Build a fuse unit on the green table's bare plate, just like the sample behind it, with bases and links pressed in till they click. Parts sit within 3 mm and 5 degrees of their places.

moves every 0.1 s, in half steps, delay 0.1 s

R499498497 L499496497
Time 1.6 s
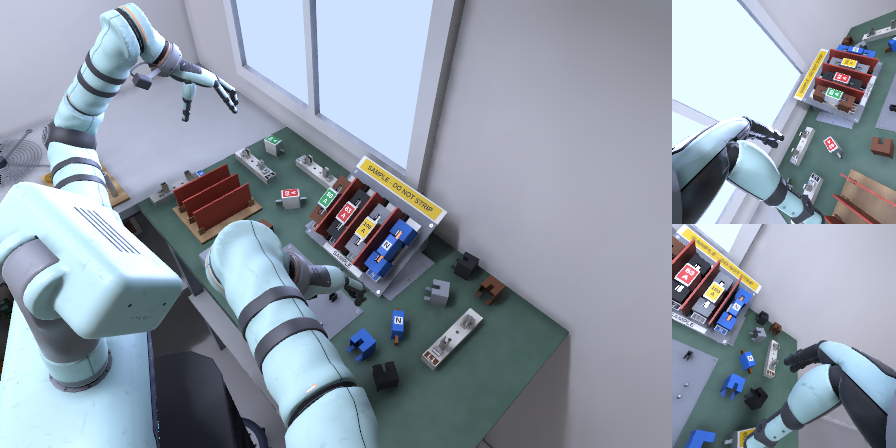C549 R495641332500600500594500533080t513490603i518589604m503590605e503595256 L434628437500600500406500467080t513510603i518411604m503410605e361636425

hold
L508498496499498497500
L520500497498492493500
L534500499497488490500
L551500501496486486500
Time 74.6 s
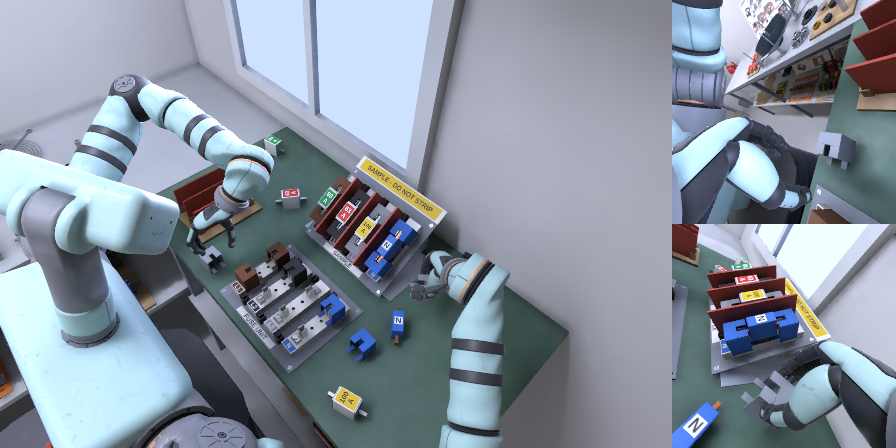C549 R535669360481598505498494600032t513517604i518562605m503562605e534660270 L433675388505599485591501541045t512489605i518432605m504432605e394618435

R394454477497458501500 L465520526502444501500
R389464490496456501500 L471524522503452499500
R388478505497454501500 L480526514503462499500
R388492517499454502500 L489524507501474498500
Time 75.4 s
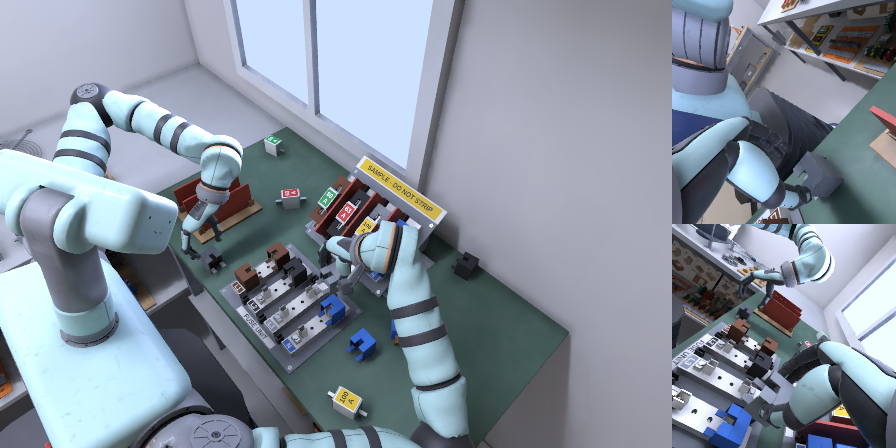C549 R493668366482598497442491581032t513517604i518562605m503562605e533662288 L428682393511599490569500572045t512489605i518432605m504432605e375624437

R462548525509478503500
R481542512506486502500
R492524504
R496506499502498501500 L499498497
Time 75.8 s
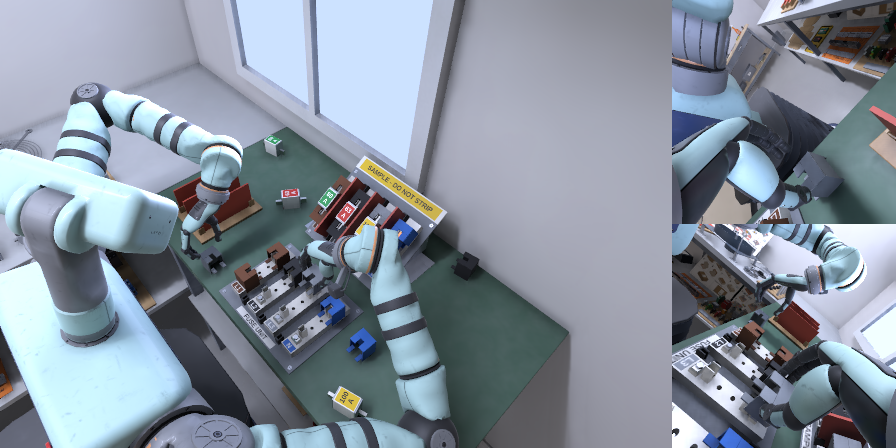C549 R488678370480598499433487573032t513517604i518562605m503562605e531669292 L428682393511599490570499572045t512489605i518432605m504432605e375624437

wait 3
R501496498
hold
L501496496
hold
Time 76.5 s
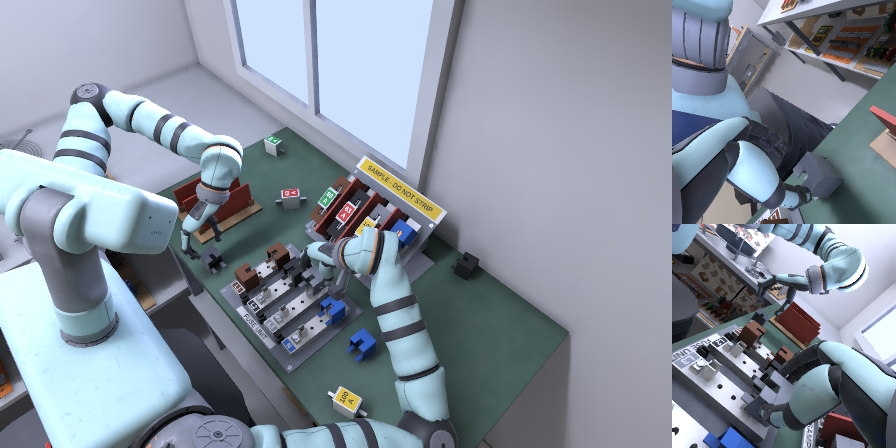C549 R488677370480598499433487573032t513517604i518562605m503562605e531669292 L428682393511599490570500572045t512489605i518432605m504432605e376624437

hold
L499498497
hold
R499500497 L497504497t500504500i500496500m500497500
R501506498500498500500 L497516497e506500500
R501508498499498502500 L499524497499500502500i500497500e514508503
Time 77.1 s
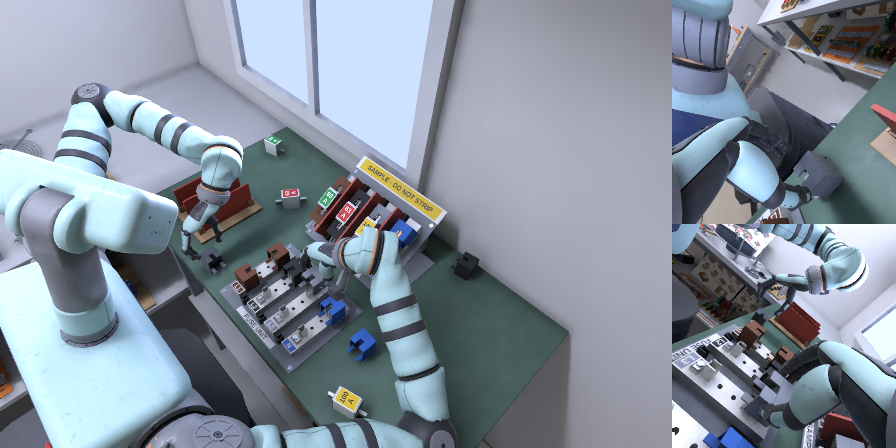C549 R488678370480598499433487573032t513517604i518562605m503562605e531669292 L428683393511599490570500572048t512491605i518430605m504430605e376624437

R501508498 L499524497e511512504
R498506499 L498520499
R496502501 L498514499
R494500500497500497500 L499506497
